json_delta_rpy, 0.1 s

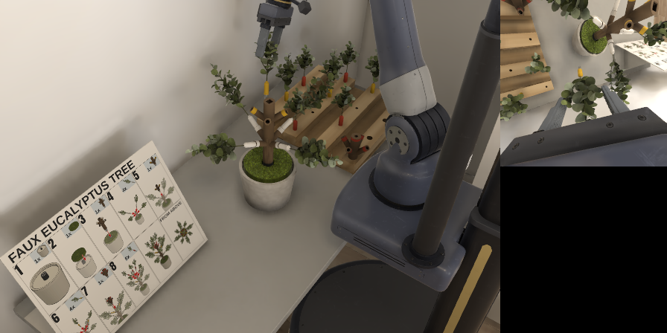R 525 -84 317, -3 44 -90, -12 89 44, 68. Base. Camera -218 965 1173, 43 -56 -71, -80 -60 -1

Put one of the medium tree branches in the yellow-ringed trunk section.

{"arm": {"position": {"x": -8.8, "y": 8.8, "z": 18.1}, "rotation": {"roll": 2.2, "pitch": 5.1, "yaw": -3.6}, "grip": 0.53}}
